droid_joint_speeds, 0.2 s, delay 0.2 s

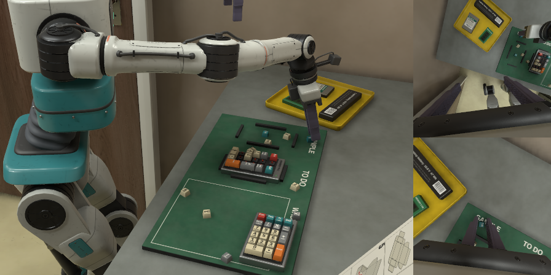R joints 88 9 -103 50 -95 68 50, 659 -96 838, 25 -2 -97, -10 -100 0, 24. L joints 115 35 -92 85 -70 104 -127, 480 180 1100, 0 0 -100, 0 -100 0, 128. Torso joints 340. Base. Camera 182 -1251 1580, 13 84 -53, 99 -15 1

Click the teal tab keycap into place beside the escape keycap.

[0.00, 0.00, 0.00, 0.00, 0.00, 0.00, 0.00, 0.94, 0.00, 0.00, 0.00, 0.00, 0.00, 0.00, 0.00, 0.00, 0.000, 0.000, 0.000, 0.00]
